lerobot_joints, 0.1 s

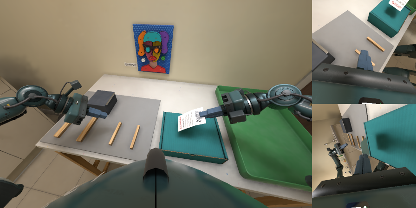R joints 56 83 -65 125 -51 46 27, 365 -176 180, 13 83 -54, -7 -54 -84, 0. L joints 37 78 -45 120 -71 53 -44, 400 221 135, 21 -68 -70, -95 -31 1, 0. Torso joints 371. Base. Head 0 46. Camera 110 0 501, 70 0 -72, 0 -100 0
{"right_j1.pos": 56.1, "right_j2.pos": 82.5, "right_j3.pos": -65.3, "right_j4.pos": 125.0, "right_j5.pos": -50.5, "right_j6.pos": 46.1, "right_j7.pos": 27.5, "right_grip.pos": 0, "left_j1.pos": 36.6, "left_j2.pos": 78.4, "left_j3.pos": -44.5, "left_j4.pos": 120.1, "left_j5.pos": -71.3, "left_j6.pos": 52.9, "left_j7.pos": -44.4, "left_grip.pos": 0, "t1.pos": 371.4, "forward.pos": 0.0, "left.pos": 0.0, "turn_left.pos": 0.0, "pan.pos": -0.1, "tilt.pos": 45.8}

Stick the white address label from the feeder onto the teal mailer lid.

{"right_j1.pos": 54.0, "right_j2.pos": 82.0, "right_j3.pos": -66.4, "right_j4.pos": 124.1, "right_j5.pos": -50.9, "right_j6.pos": 44.6, "right_j7.pos": 24.9, "right_grip.pos": 0, "left_j1.pos": 38.9, "left_j2.pos": 73.3, "left_j3.pos": -45.7, "left_j4.pos": 121.5, "left_j5.pos": -76.4, "left_j6.pos": 55.2, "left_j7.pos": -39.9, "left_grip.pos": 0, "t1.pos": 371.3, "forward.pos": -0.1, "left.pos": -0.1, "turn_left.pos": 0.0, "pan.pos": -0.1, "tilt.pos": 45.7}
